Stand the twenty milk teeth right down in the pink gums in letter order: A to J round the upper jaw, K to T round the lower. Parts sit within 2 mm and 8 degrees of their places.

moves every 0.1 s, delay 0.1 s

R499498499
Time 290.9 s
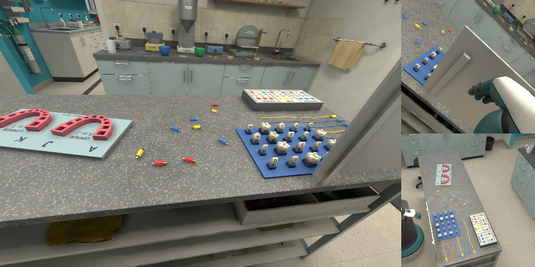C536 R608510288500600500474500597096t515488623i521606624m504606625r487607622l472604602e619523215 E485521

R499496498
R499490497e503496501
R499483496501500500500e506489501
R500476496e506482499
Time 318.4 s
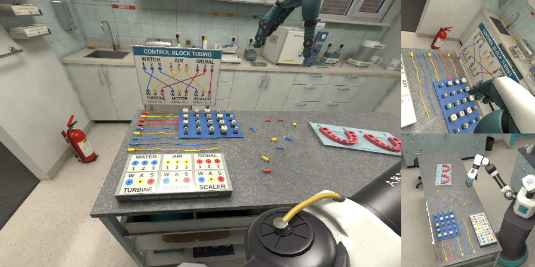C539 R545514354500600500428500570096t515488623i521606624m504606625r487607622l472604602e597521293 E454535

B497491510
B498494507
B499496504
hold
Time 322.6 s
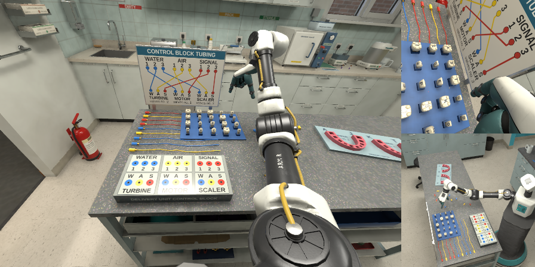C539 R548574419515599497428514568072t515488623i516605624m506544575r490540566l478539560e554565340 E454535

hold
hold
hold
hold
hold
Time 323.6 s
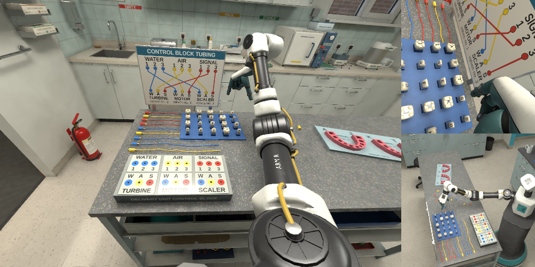C539 R547575419517598496427516567072t515488623i516605624m506544575r490540566l478539560e553566340 E454535

R496500500499502501500t500509501i499491501
R490502502499504503500t500512501i499489501
R481506506498506505500t500513501i500487501
R475509509497509506500t500512500i500487500
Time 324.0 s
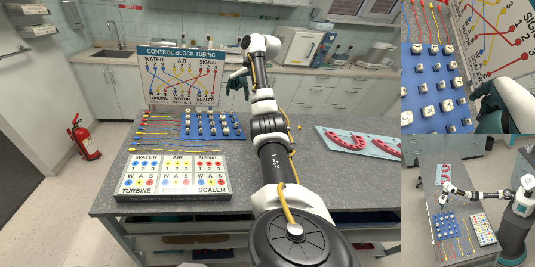C539 R544576420514599494430514570057t515497624i515596625m506544575r490540566l478539560e551566341 E454535

R469511512497512507500t500513500i500487500
R466513514497514508500t500513500i500488500
R465514514497514509500t500506500i500495500m500500499r500500499l500500499
R466515514498514509500t501516499i502485499m500500497r500500498l501500498
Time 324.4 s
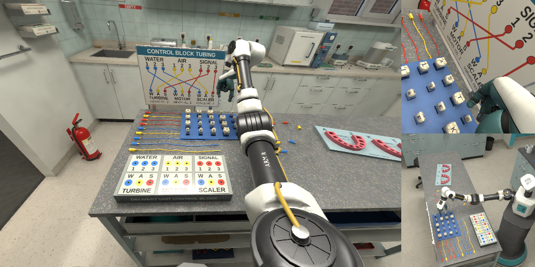C539 R529583426501599487442511581035t515512624i515581625m506544575r490540566l478539560e541567343 E454535

R466516514499515509500t500502500i500496500m500500499r500501500l500500499
R465517513499515510500t500514498i501485498m500500498r500501498l501501498
R465518513499514510500t499495500i499506500m500500502r500500501l500500501
R466519513500514509500
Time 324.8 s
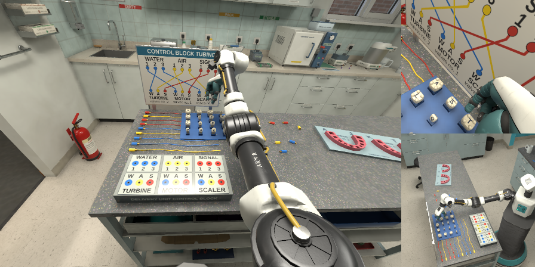C539 R514590433483597485460507591019t515522624i516569624m506544572r490541565l479539558e532568343 E454535

R466519513501515509500m500500502
R467520512501515509500
R469519511501513509500
R472517509501512508500
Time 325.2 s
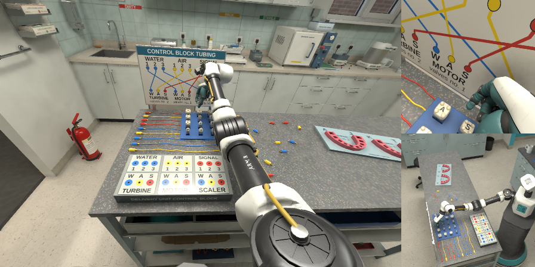C539 R499600440467594490480503598030t515515624i515578625m506544574r490540566l478539560e525572343 E454535

R478514507501510506500
R484512504502507504500
R489508502502505503500
R494505500501503502500
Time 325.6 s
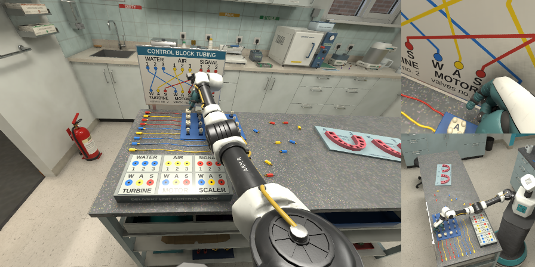C539 R489607444458591497493500600031t515515624i515578625m506544574r490540566l478539560e519575341 E454535

R498501498
hold
hold
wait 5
R501492497500500499500
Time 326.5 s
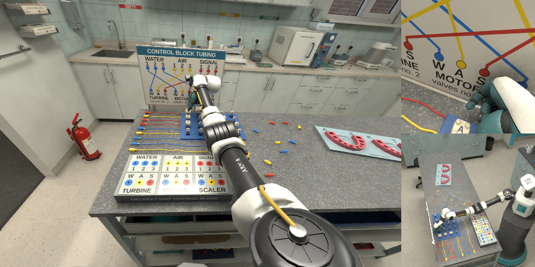C539 R488608444458591497494500600031t515515624i515578625m506544574r490540566l478539560e518575341 E454535

R501486497500500498500
R499485496500500496500
R498488496501500494500
R498495497501500493500
